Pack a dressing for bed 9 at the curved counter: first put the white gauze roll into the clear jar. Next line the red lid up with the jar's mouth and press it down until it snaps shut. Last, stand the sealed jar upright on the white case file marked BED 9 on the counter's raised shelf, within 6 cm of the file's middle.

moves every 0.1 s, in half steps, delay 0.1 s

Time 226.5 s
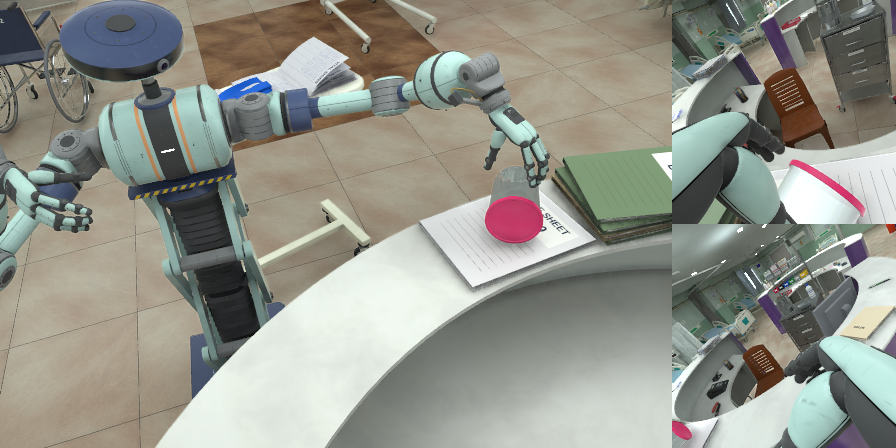C541 R365645456586541530531504405096t515488623i521606624m504606625r487607622e280698476 L567685493495599489430505571096t515508624i521398625m504397626r487397622e509676579

hold
hold
L498500504
hold
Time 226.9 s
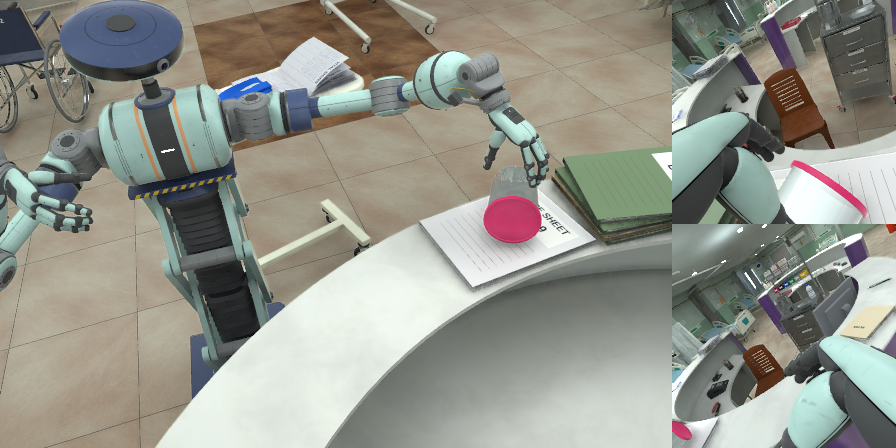C541 R365645457586541530531504405096t515488623i521606624m504606625r487607622e280699476 L567685493495599489430505571096t515509624i521397625m504397626r487396622e509676579

hold
hold
L498504504503494497500
L500512503506486495500t500503499i500497499m500496500r500497500
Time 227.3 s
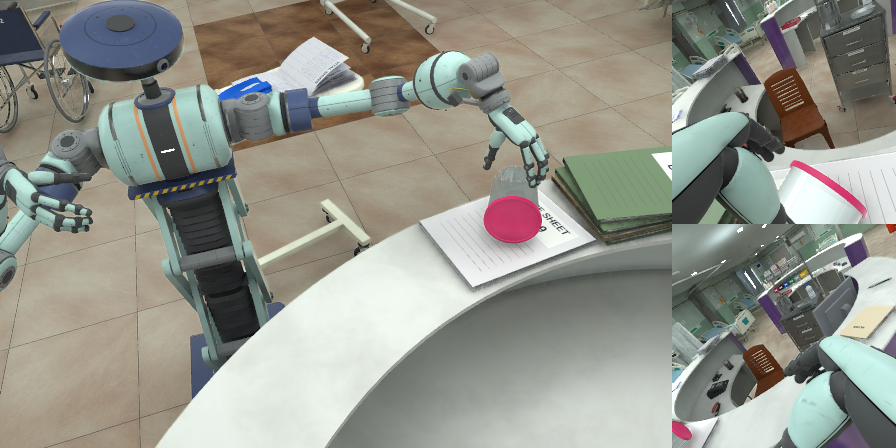C541 R365645456586541530531504405096t515488623i521606624m504606625r487607622e280699476 L567685493495599489430505571096t515509624i521397625m504397626r487396622e509676579

L500518500512478493500t500507497i500493497m500493498r500493498
L500522500514472491500t500510495i500490495m500490495r500490496
L500526497515470490500t500512494i500489494m500489494r500490494
L502528499517470489500t498511493i500488492m500489492r501491494
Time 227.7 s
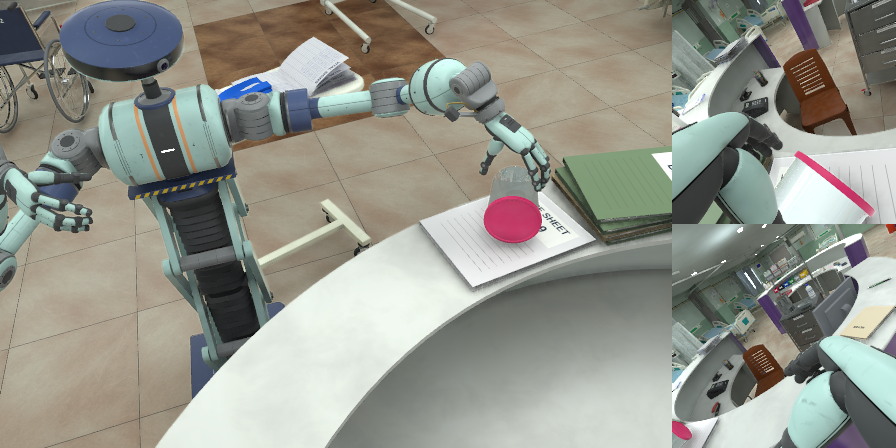C541 R365645456586541530531504405096t515488623i521606624m504606625r487607622e280699476 L568689493502600497419504559096t515516621i521390622m504389623r487388619e509677578

L502528499517470489500t499512493i500488492m500489492r501492494
L501528502517468489500t500509494m500492494r500491494
L501528502515470490500i500495496
L502524499515472490500
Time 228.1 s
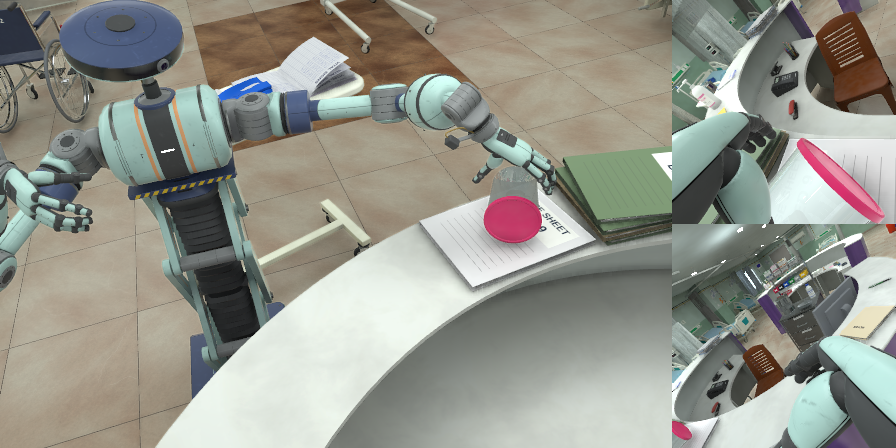C541 R365645457586541530531504405096t515488623i521606624m504606625r487607622e280699476 L569695493510599510408505540096t515530613i521377613m503377614r488378612e509678573

L500518500512478493500
L498514501509486495500
L500506503503494497500
hold
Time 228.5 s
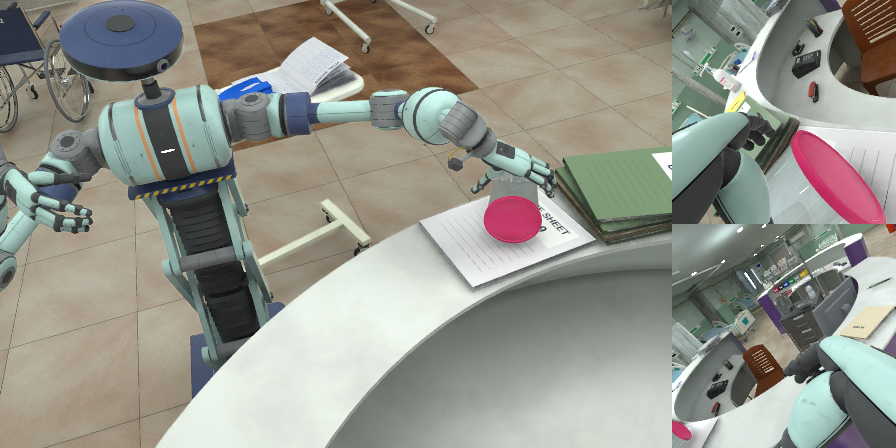C541 R365645456586541530531504405096t515488623i521606624m504606625r487607622e280699476 L569699492512597519404507527096t515531612i522376612m503376614r487375610e509679567

hold
L498500504500500500500
L498502504
L501516507
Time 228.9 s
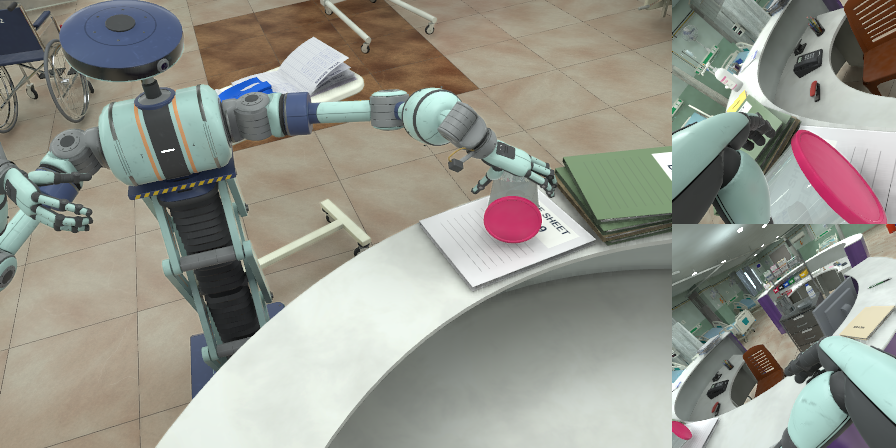C541 R365645457586541530531504405096t515488623i521606624m504606625r487607622e280699476 L569699493513597519404507527096t515531612i522376612m503376614r487375610e509679567

L504530512
L507540515501498502500
L507542515
L507540512
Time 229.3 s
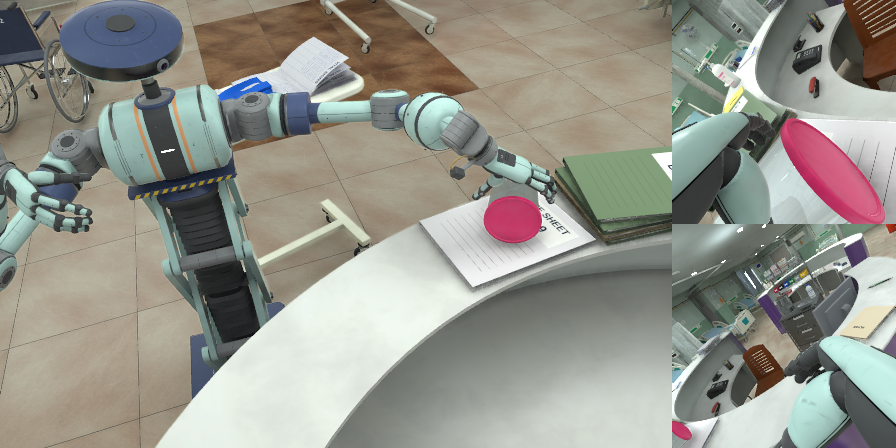C541 R365645457586541530531504405096t515488623i521606624m504606625r487607622e280699476 L571705494512597520404506526096t515531612i522376612m503376614r487375610e509680569

L506532511
L501518507
hold
L498500504
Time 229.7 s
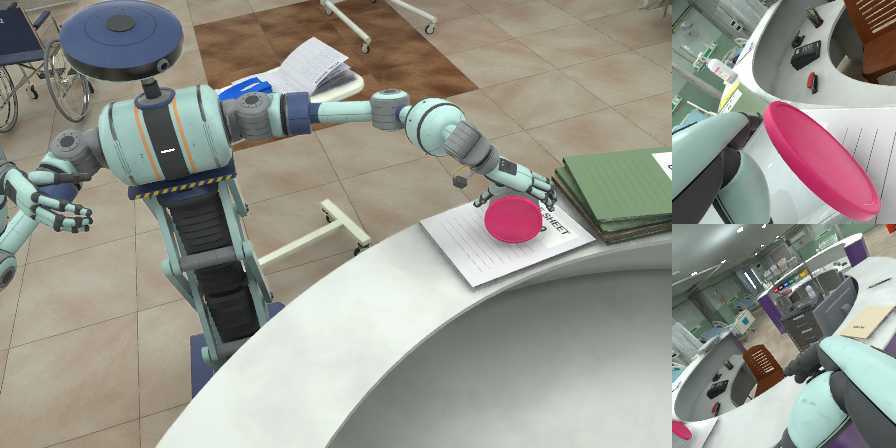C541 R365645456586541530531504405096t515488623i521606624m504606625r487607622e280699476 L571711495512597520404506526096t515531612i522376612m503376614r487375610e509681571

Li500501501m501502501r500502502
Li500505504m501505504r500506504
L500500503i500508506m500509506r500509506
Li500511507m500511507r500511507
Li500511507m500511507r500511507
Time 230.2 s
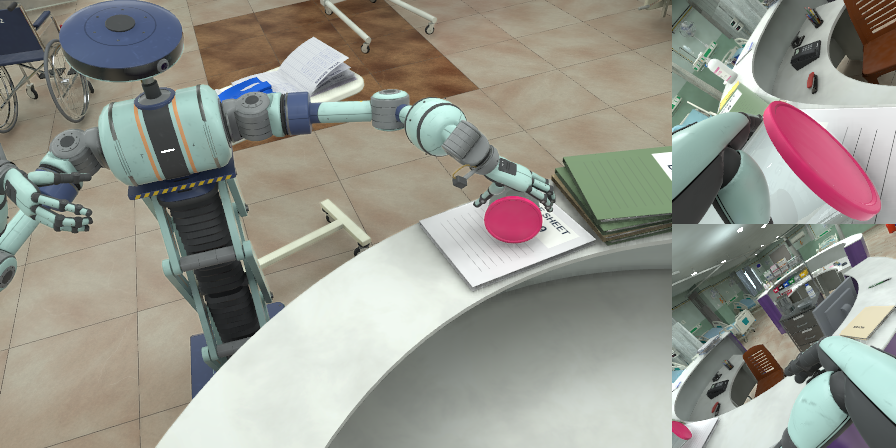C541 R365645456586541530531504405096t515488623i521606624m504606625r487607622e280699476 L572711495512597520404506526096t515531612i521382616m504382618r487382615e509681571

Li500511507m500511506r500512506
Li499500500m500511504r500512503
Li500497498m500511502r500512501
Lm500511500r500506500
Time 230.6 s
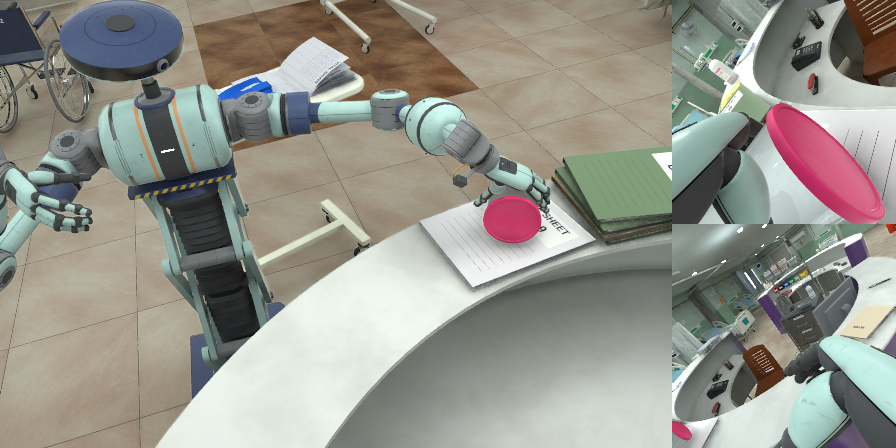C541 R365645457586541530531504405096t515488623i521606624m504606625r487607622e280699476 L572710495512597520404507526096t515531612i521387621m504396625r487397621e509681571

Lt500495503i500507503m500500501r500501500
Lt500493505i500511505m500500501r500499501
Lt500492505r500500501
Lt501497501i500504502m500502500r500503501
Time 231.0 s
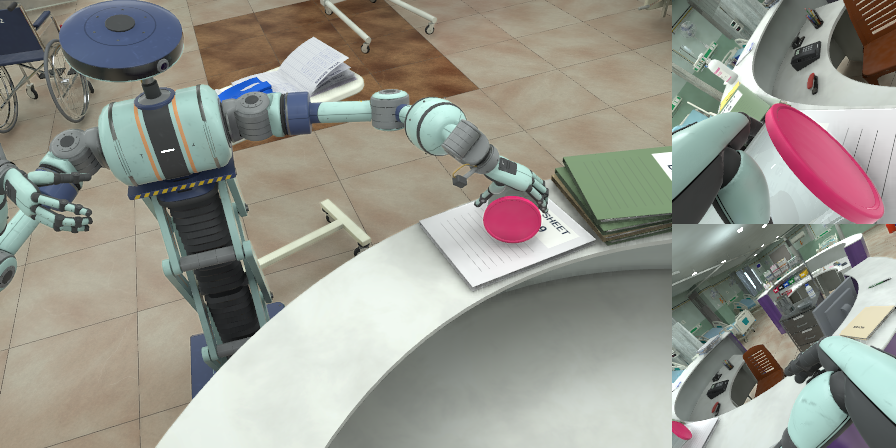C541 R365645457586541530531504405096t515488623i521606624m504606625r487607622e280699476 L572710495512597520404507526096t514527615i521390622m504397626r487398621e509681571

Li500504502m500501500r500501500
hold
hold
L495500504497498500500t499500501i500502501
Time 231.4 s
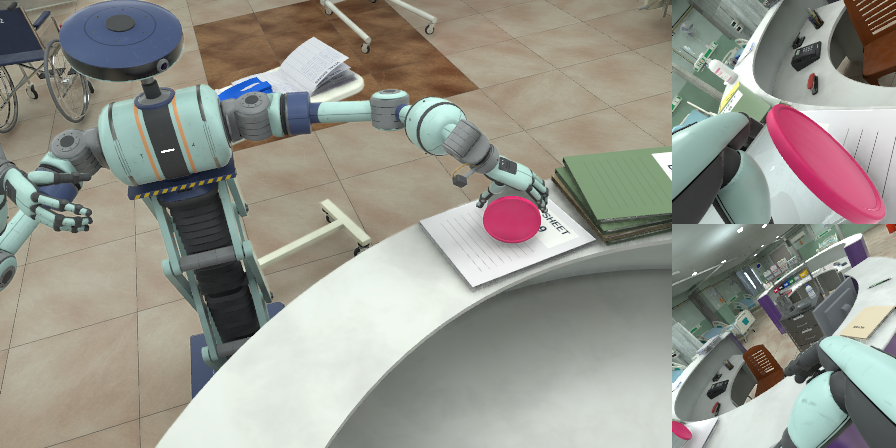C541 R365645457586541530531504405096t515488623i521606624m504606625r487607622e280699476 L572710495512597520404507526096t516525615i521389622m504398626r487399622e509681571

L493496503492498499500t500500501i500501500m500499500
L491492502489500499500t499500500i500500499r500499500
L494490502490500500500t500500499i500499499m500499500
L495492504493500501500t500501499i500498499m500498500r500498500
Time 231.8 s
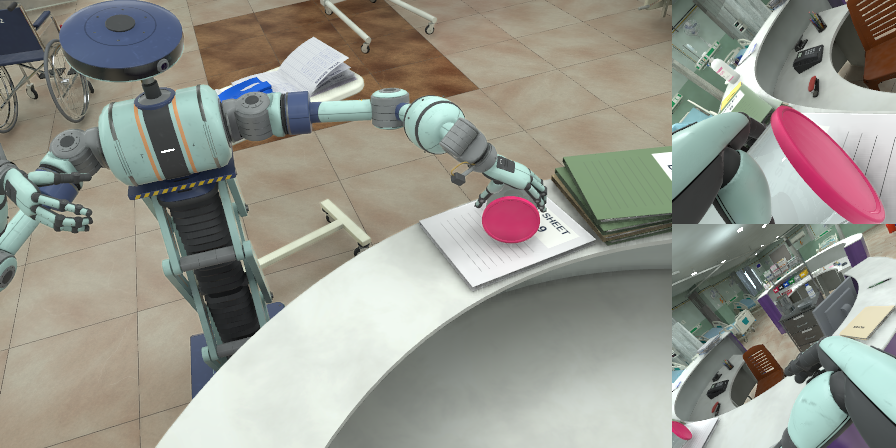C541 R365645457586541530531504405096t515488623i521606624m504606625r487607622e280699476 L571709495512598515404508525096t515526615i521390622m504397626r487398622e509681573

Lt500502499i500495498m500495499r500496500
L497498503i500496497m500494497r500494499
Lt500498501i500503501m500501499r500502500
Lt500495503i500508504m500507500r500508500
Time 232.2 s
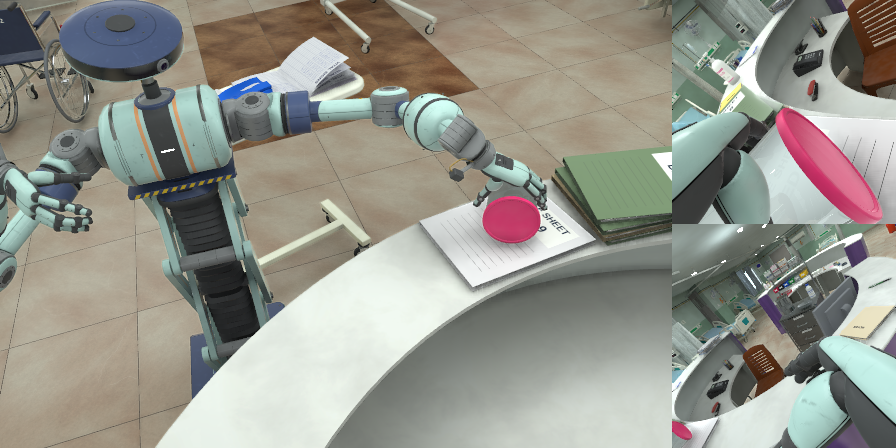C541 R365645456586541530531504405096t515488623i521606624m504606625r487607622e280699476 L570708495512598512404509525096t515528614i521385619m504392624r487393621e509681574

Lt500491506i500511506m500510502r500512500
Lt500489507i500510505m500507501r500505500
Lt500492505i500511502m500506500
Lt501497500i500502500m500501500
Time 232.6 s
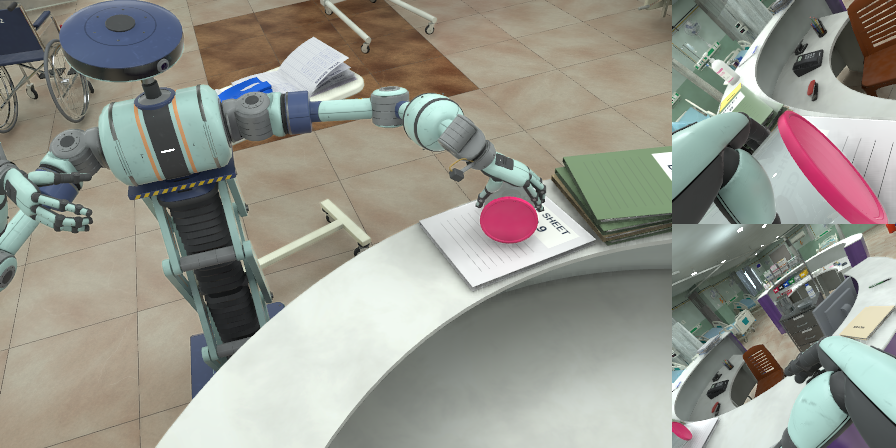C541 R365645456586541530531504405096t515488623i521606624m504606625r487607622e280699476 L570708495512598512404509525096t514522618i521394624m504401625r487402621e509681574

Lt501486504i500507502m500504500r501502500
Lt500476506i500509503m500508501r501504501
Lt500474506i499514504m500511501
Lt500476505i499517504m500515500r500506501
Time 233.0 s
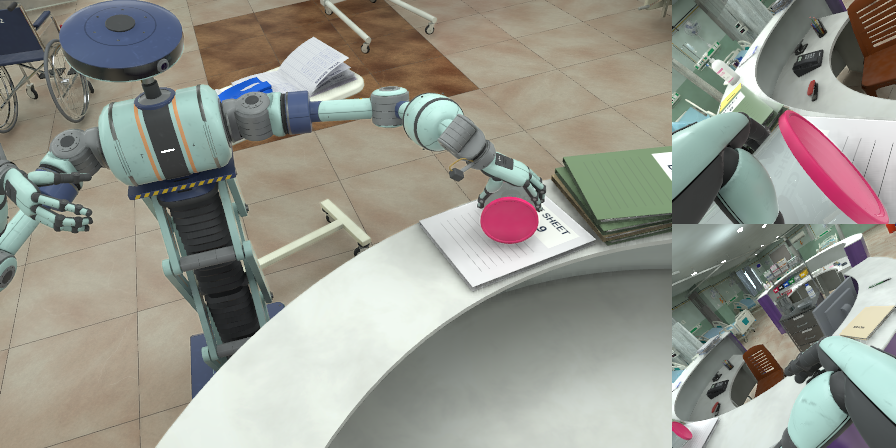C541 R365645456586541530531504405096t515488623i521606624m504606625r487607622e280699476 L570708495512599512403509525096t515518620i521396624m504401625r488402621e509681574

Lt500474504i499520504r500505501
Lt499474504i500521504
Lt498474504
L501500504
L501492504493500501500
